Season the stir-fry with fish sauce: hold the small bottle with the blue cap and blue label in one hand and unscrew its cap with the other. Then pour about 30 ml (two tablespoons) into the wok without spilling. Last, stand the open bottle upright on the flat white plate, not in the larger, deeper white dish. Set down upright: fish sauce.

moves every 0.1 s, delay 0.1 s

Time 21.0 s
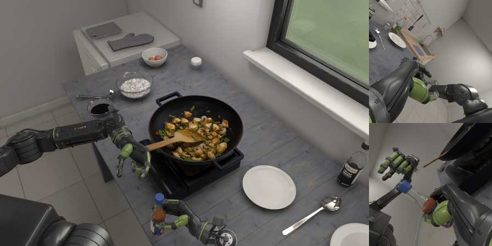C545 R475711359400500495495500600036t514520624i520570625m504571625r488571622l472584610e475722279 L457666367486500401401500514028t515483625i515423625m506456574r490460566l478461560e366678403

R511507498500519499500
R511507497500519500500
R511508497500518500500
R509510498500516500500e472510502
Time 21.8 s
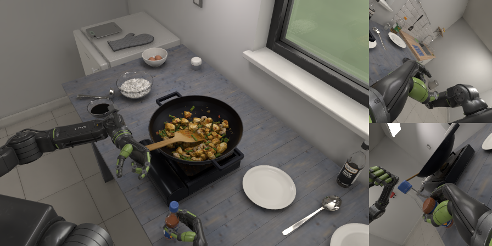C545 R484721360408501539539500592036t514520624i520570625m505570625r488571622l472584610e453730282 L457666367486500401401500514028t515483625i515423625m506456574r490460566l478461560e366678403

hold
hold
Rt503527493i500485496m500493498r500496499
hold
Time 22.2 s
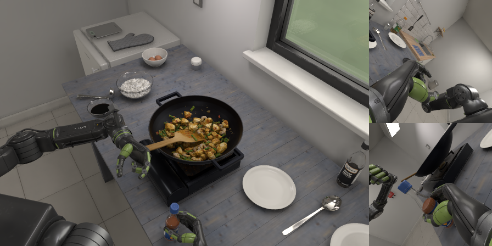C545 R484722360408500539539500592036t514520624i520570625m505570625r488571622l472584610e452731283 L458666367486500401401500514028t515483625i515423625m506456574r490460566l478461560e366678403

R499500499e499503505
R499503500e496504510
R499504500e495505513
R499503499e495504513
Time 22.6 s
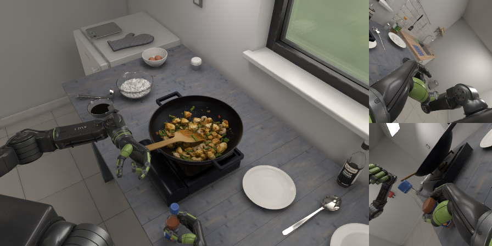C545 R484724360408500539539500592036t515520624i520570625m504570625r488571622l472584610e451732287 L457666367486500401401500514028t515483625i515423625m506456574r490460566l478461560e366678403

R499503499e495505515
R499504499e494505517
R499498499e503498494
Re506496485
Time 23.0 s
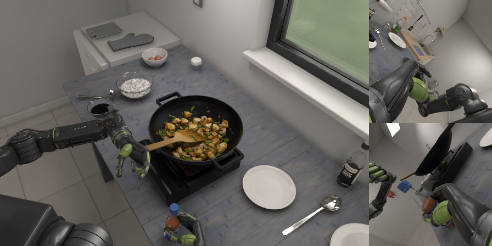C545 R484725360408500539539500592036t517520624i520570625m504570625r488571622l472584610e450733290 L457666367486500401401500514028t515483625i515423625m506456574r490460566l478461560e366678403

hold
hold
hold
hold
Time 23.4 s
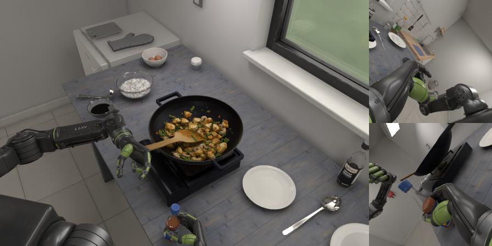C545 R484724360408500539539500592036t516520624i520570625m504570625r488571622l472584610e450733289 L458666367486500401401500514028t515483625i515423625m506456574r490460566l478461560e366678403

Rt500514497i500492498m500497499r500498500
Rt501500500i500499500m500499500r500500501
Rt500498500i500502500m500502500r500502500l500502500
Rt500496500i500504500m500504500r500504499l500504500
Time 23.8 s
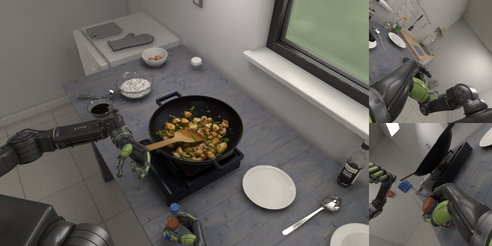C545 R484724360408500539539500592038t516518625i520571625m504571625r488571622l472585610e450733288 L457666367486500401401500514028t515483625i515423625m506456574r490460566l478461560e366678403

Rt500492500i500511500m500511500r500511499l500509498
Rt500491500i501511500m500511500r500511500
Rt499495500i501507500l500502499
Rt499498500l500497501
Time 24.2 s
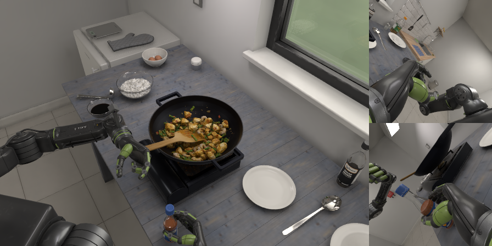C545 R484724360408501539539500592058t515510625i520582625m504582625r488582622l472592608e450733288 L457666367486500401401500514028t515483625i515423625m506456574r490460566l478461560e366678403

Rt500501500l500495501
Rt500501500l499499500
Rl500499500
Rl499502499
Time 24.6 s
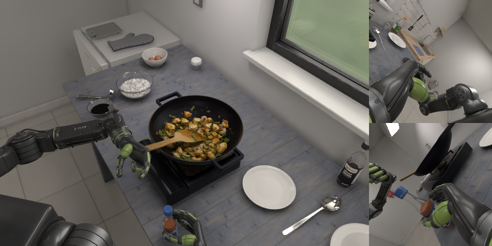C545 R484724360408501539539500592059t515509625i521583625m504584625r488584622l473584610e450733288 L457666367486500401401500514028t515483625i515423625m506456574r490460566l478461560e366678403

Rl500501499
Rl499504499
hold
R500500499l499504499
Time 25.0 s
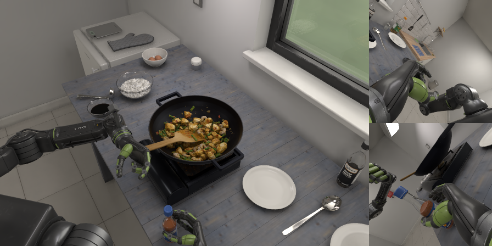C545 R484724360408501539539500592059t515509625i521583625m504584625r488584622l473584611e450733288 L457666367486500401401500514028t515483625i515423625m506456574r490460566l478461560e366678403

R501501499l499503499e500501505
R501500498e500501507
R500500499t500501500e500501505
R500500499e501501503
